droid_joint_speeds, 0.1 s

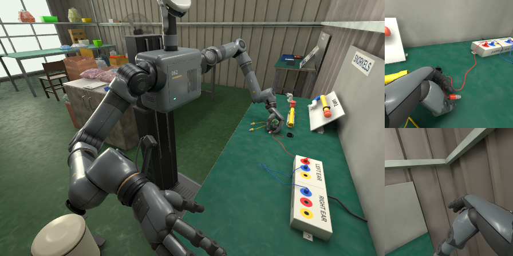R joints -14 45 31 103 -102 35 -155, 557 -455 242, 69 50 -52, 70 -64 32, 96, tips 17 -13 122, 29 106 123, 6 107 125, -18 107 121. L joints 42 101 -95 106 16 16 113, 466 373 14, -7 -59 -80, -98 -10 16, 7, tips 17 -30 124, 25 -64 125, 6 -44 75, -13 -40 66. Torso joints 632. Base. Camera 651 -610 559, -53 67 -51, 79 62 0

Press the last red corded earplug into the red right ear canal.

[0.00, 0.00, 0.00, 0.00, 0.00, 0.00, 0.00, 0.00, 0.000, 0.000, 0.000, 0.000, 0.000, 0.000, 0.000, 0.000, 0.000, 0.000, 0.000, 0.000, 0.01, -0.03, -0.03, -0.05, -0.01, 0.06, 0.04, 0.98, 0.000, -0.010, 0.000, -0.002, 0.018, 0.001, 0.000, 0.000, 0.000, 0.000, 0.000, 0.000, 0.000, 0.000, 0.000, 0.00]
